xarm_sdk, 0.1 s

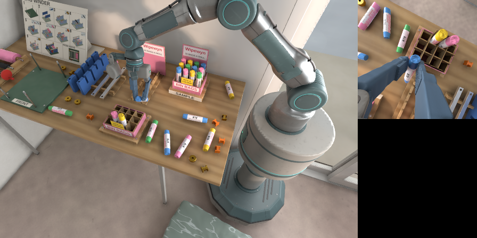R 659 148 135, -8 30 -95, 99 16 -4, 21. Base. Camera 293 681 827, 18 -56 -80, -94 -34 2
arm.set_servo_cartesian([659.1, 148.3, 134.8, -177.9, -18.2, 98.3])
arm.set_gripper_position(201)
base.move(0.0, 0.0, 0.0)

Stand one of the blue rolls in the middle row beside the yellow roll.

arm.set_servo_cartesian([671.9, 168.0, 161.4, -178.1, -33.3, 100.4])
arm.set_gripper_position(175)
